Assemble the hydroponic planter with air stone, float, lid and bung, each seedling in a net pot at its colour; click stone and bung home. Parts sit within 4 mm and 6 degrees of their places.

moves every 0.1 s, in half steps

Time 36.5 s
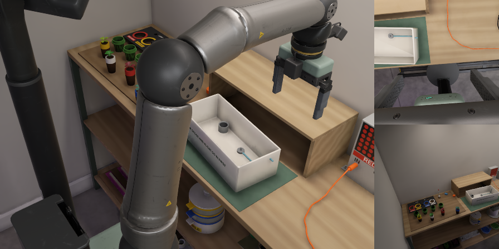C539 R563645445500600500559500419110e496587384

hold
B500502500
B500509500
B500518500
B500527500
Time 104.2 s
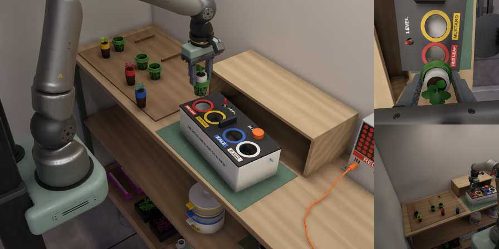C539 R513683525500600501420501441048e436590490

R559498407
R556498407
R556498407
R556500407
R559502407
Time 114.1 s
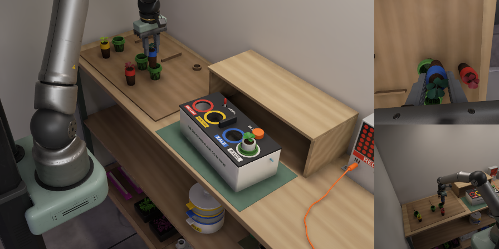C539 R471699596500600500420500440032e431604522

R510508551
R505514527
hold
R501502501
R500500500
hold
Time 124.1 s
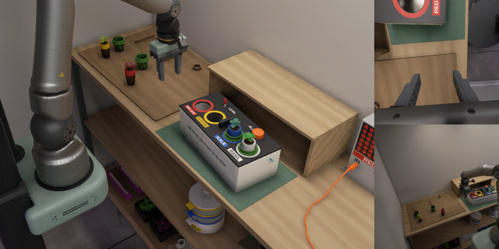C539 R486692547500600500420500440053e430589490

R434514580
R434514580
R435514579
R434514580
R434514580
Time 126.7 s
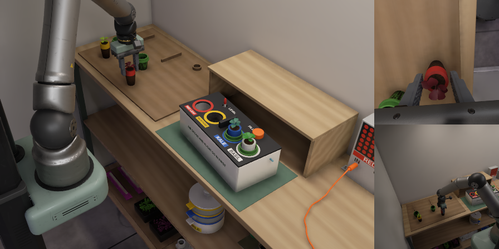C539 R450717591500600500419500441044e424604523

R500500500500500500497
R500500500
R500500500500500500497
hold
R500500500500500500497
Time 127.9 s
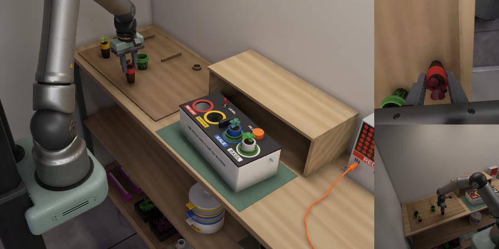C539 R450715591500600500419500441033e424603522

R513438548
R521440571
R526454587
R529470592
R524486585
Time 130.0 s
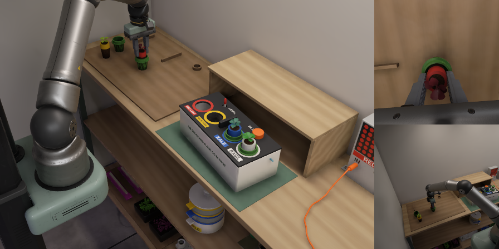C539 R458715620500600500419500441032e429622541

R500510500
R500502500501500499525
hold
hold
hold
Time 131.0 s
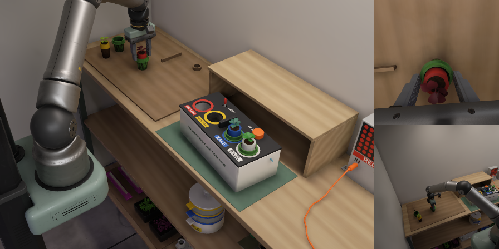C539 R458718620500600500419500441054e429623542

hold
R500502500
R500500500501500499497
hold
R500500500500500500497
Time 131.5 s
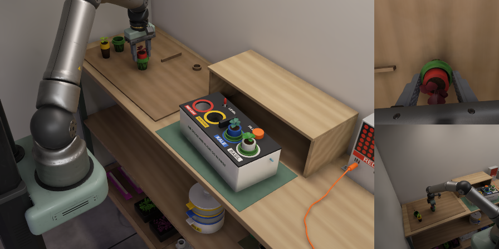C539 R458719620501600500419501441049e429623542

hold
R500500500500500500497
hold
R500498500
R500486500
R501472496
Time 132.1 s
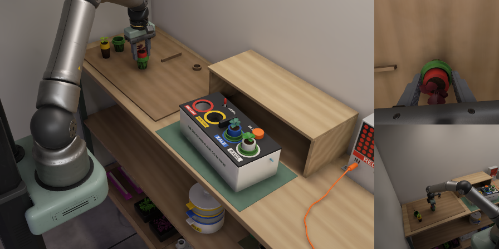C539 R458718620501600500419500441048e429622542

R512452478
R527440457
R540440436
R545450422
R549458415
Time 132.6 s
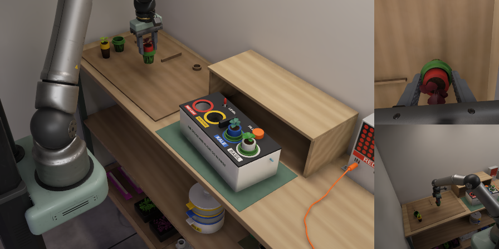C539 R467702604501600501419501441048e431610530

R551466413
R552472412
R553474410
R553476410
R553480410
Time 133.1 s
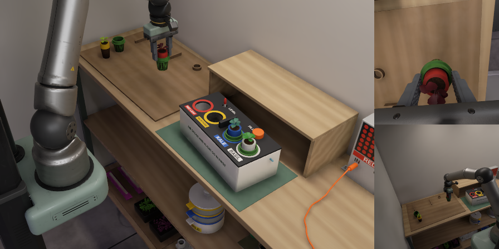C539 R482695579501600501419501441048e433599513

R555482409
R555482409
R555484409
R553486410
R555488409
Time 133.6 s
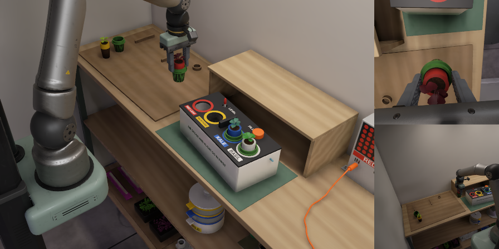C539 R495691556500600501419501441048e435593500

R555490409
R555492409
R553492410
R551496413
R545502425
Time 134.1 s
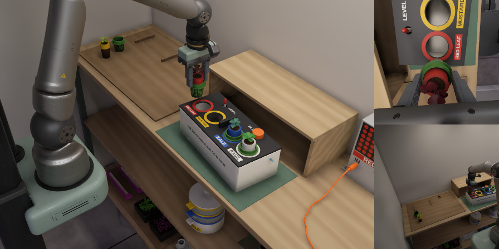C539 R511689529500600501419501441048e438591492

R533506446
R519510468
R507508487
R503502497
hold
hold
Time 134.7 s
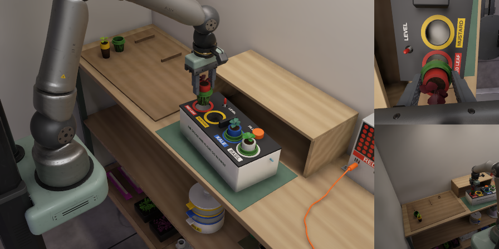C539 R515690523501600500419501441048e440592491

R499510499
R499520499499500501500
R499532499
R500542500
R500542500
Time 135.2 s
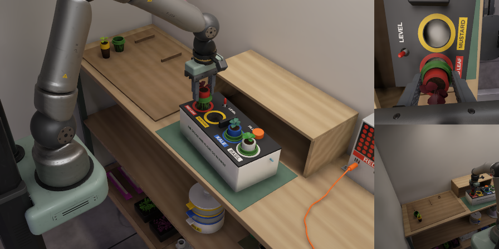C539 R515696523500600500419500441048e443593493

R500536500
R500526500
R500518500
R499510501
R499502501500500500508
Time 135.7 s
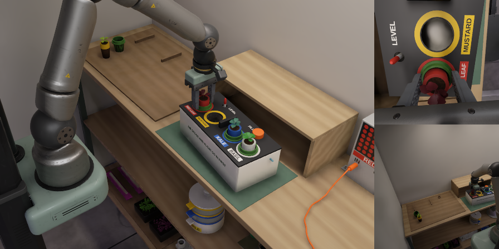C539 R515704523500600500419500441048e445595495

hold
hold
hold
R500498500
R500486500
R500470500500498500497
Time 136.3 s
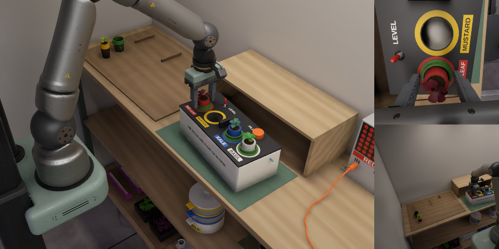C539 R515702523500600500420500441056e445594495

R500454500
R499444501500496500500
R486446515499486499500
R474454531499474499500
R462468547497466497500
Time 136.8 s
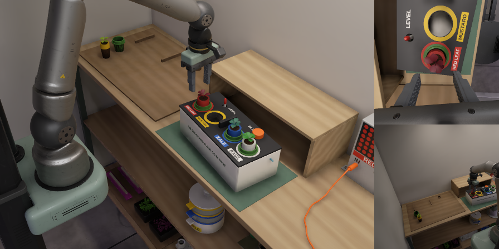C539 R511688528501600499429500429053e439591490

R452482557497464497500
R447492560497464497500
R448498561497462497500
R448500561497462497500
R448502561498464496500
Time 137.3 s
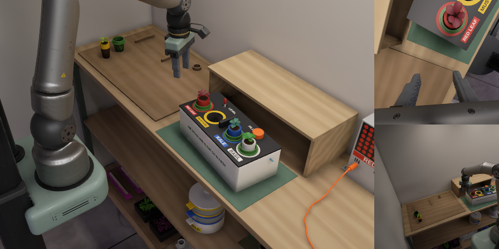C539 R497687545505600497459499409053e433590491

R448504561500464497500
R448504561500464497500
R448506561500464497500
R447506563500462497500
R450506563498462496500
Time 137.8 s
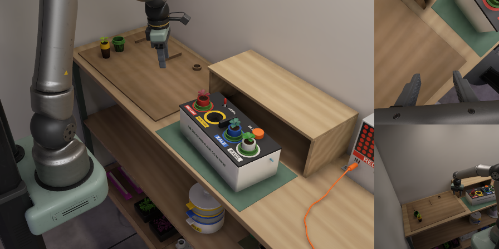C539 R482688562509600499493499400053e430591495

R448508561501464496500
R448508561501464496500
R448508561501464496500
R447508563501464496500
R448508561501462496500
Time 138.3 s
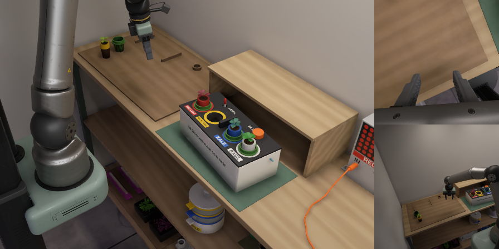C539 R468690579513599503528499404053e428593501

R450508563503462497500
R448510561501464499500
R448510561503464497500
R448510561503462497500
R448508561503464497500
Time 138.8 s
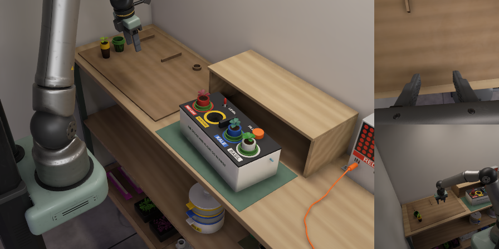C539 R455693594514599509557500418053e428596509

R448510561503464497500
R448510561503462497500
R448510561503464497500
R448510561504464498500
R448510561504464498500
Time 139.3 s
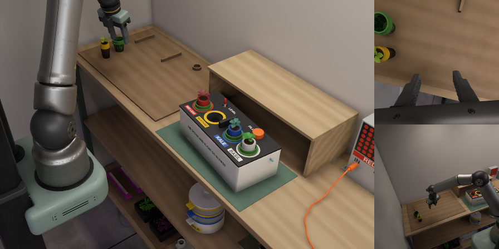C539 R439696613511598517584500446053e427602519

R448510561504464498500
R446510561504462498500
R448512561504462498500
R450512560506464500500
R451514558506466500500
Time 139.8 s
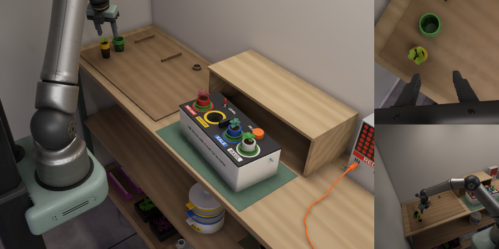C539 R425699630505597524598500478053e426610530

R458514551504470498500
R469514536503478500500
R481512520501486501500
R493506507501492501500
R500502503
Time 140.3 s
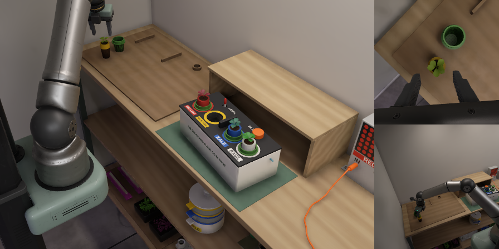C539 R419702637501597526600500494053e426616537

hold
hold
R499508501
R499520504500502500497
R500536508
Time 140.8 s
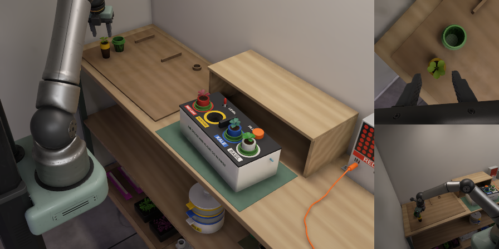C539 R419705638501597526600500493050e426617538

R502546513500500500497
R502548513
R500542511501500499497
R500530508
R499520504
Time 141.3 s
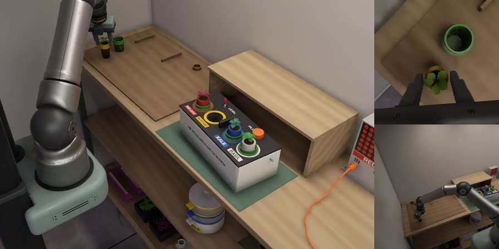C539 R419716641502596526600500494044e426623543

hold
R500502500
R500500500500500500497
hold
R500500500500500500497
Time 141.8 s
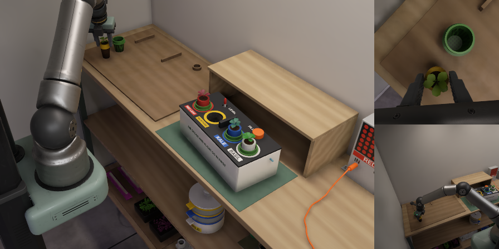C539 R419716641502596526600500494038e426623543

hold
R500500500500500500497
hold
R500500500500500500497
hold
R500498500500500500497
R500486500
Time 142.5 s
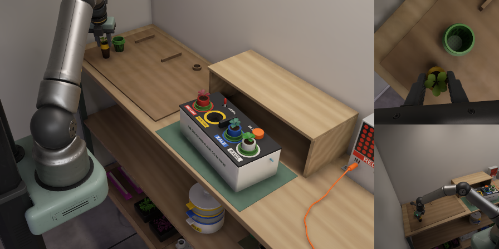C539 R419716641502596526600500494034e426623543

R501470501
R506446508500500500497
R513430518
R530430536
R544444555
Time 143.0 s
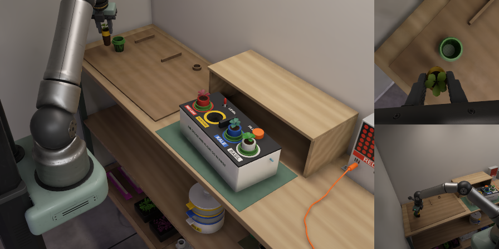C539 R422701645502596526600500494032e427623542

R547468558499500501500
R538492547
R522512529
R509522514
R502514504
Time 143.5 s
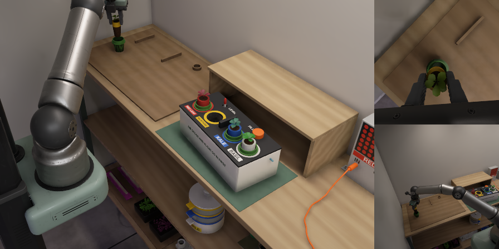C539 R430699656501597525600500494032e429635551

R501504501
hold
hold
R499510499
R499520499
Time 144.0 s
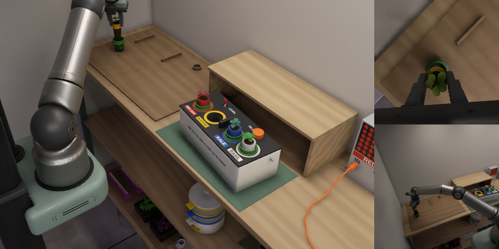C539 R430702656501597526600500494032e429635551

R499534499
R499546499
R500550500
R500544500
R499532499
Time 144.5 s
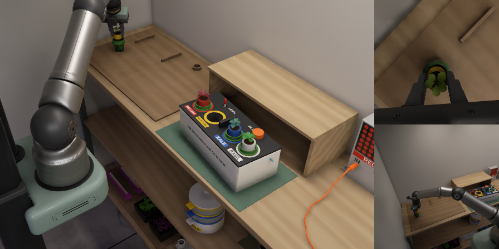C539 R431713656502597526600500494032e430638552

R499520499
hold
R501502501501500499525
hold
hold
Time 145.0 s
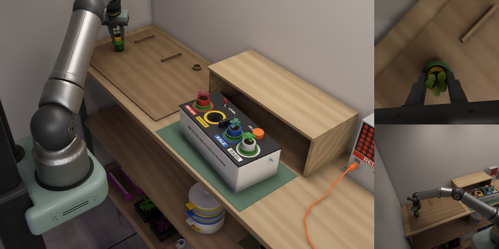C539 R430715656502596526600500494032e430638552

hold
hold
hold
R500502500
R500506500
R501510499500500500497
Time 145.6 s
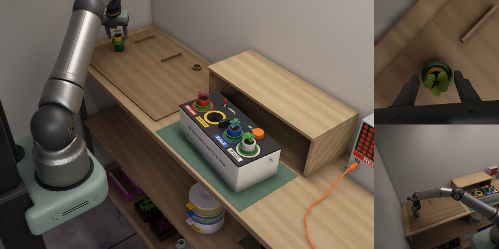C539 R430716656502596526600500494057e430638552

R501512499
R501512499
R500508500
hold
R500500500500500500497
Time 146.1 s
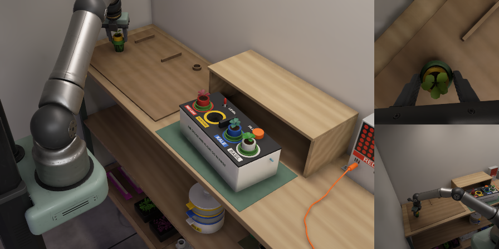C539 R431718655502596526600500494054e430639552

hold
R500500500500500500497
hold
R500500500500500500497
hold
R500498500
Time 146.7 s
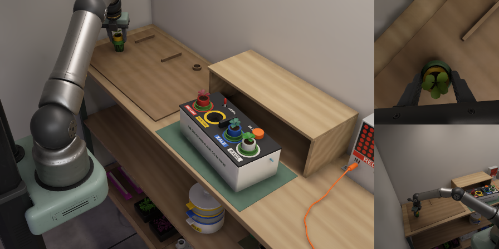C539 R431718655502596526600500494047e430639552

R500486500
R501470496
R506448479
R514432458
R523430434
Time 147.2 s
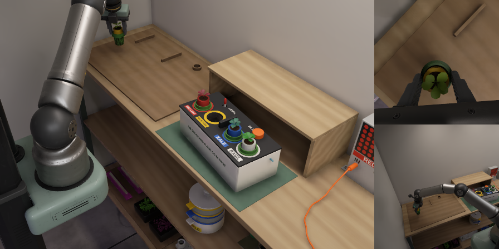C539 R433706649502596527600499494047e431630547

R531442417
R538452409
R539460408
R541466407
R545468405
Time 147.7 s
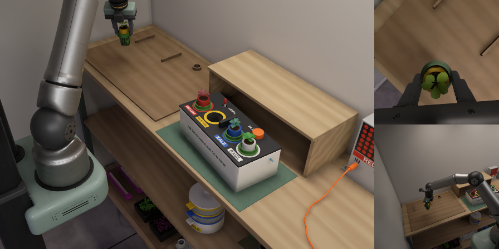C539 R444694624502596527600499494047e436608525

R546470406
R546472406
R549474406
R552474406
R552476409497500500500
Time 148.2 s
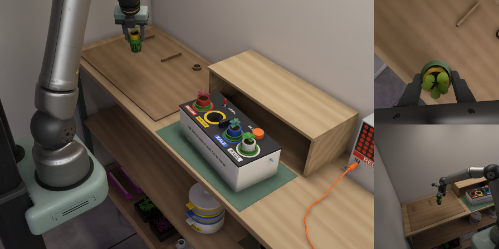C539 R457686597502596527600500494047e436595503

R552476409
R555476409
R555478409
R556480410
R559480410
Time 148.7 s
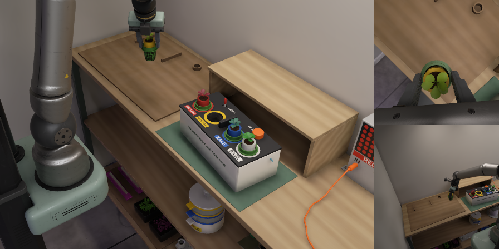C539 R472680572502597526600500494047e431589486

R559480410
R561480412
R562482413
R562484413
R565484416
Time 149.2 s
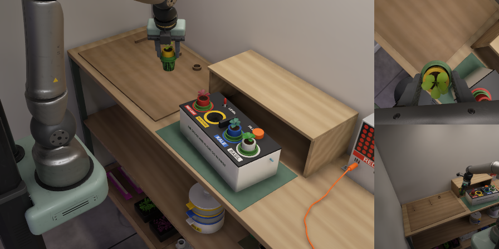C539 R487675550502596526600500494047e425586476

R566486414
R568490416
R569494417
R571500418
R572506420
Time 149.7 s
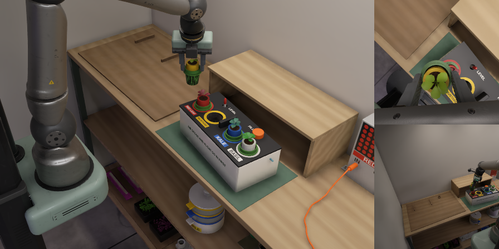C539 R506673526502596526600500494047e428587474

R572520422
R570534428
R555554444
R538566462500500500500
R521556481
